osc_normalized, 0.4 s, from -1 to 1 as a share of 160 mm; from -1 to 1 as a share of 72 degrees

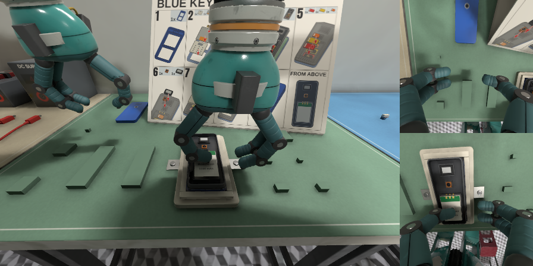R 350 35 32, 0 1 -100, 30 -95 -1, 36, tips 0 -27 130, 12 26 131, -12 26 131. L 382 280 76, 19 3 -98, 29 -96 3, 52, tips 0 35 132, 12 -34 133, -12 -34 133. Base. Head 17 34. Camera 192 25 188, 79 24 -56, 29 -96 0

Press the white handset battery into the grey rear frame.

[0.000, 0.000, -0.085, 0.000, 0.000, 0.000, 0.43, 0.000, 0.000, 0.000, 0.000, 0.000, 0.000, 0.000, 0.000, 0.000, 0.000, 0.000, 0.000, 0.000, 0.000, 0.000, 0.17, 0.000, 0.000, 0.000, 0.000, 0.000, 0.000, 0.000, 0.000, 0.000, 0.000, 0.000, 0.000, 0.000, 0.000]
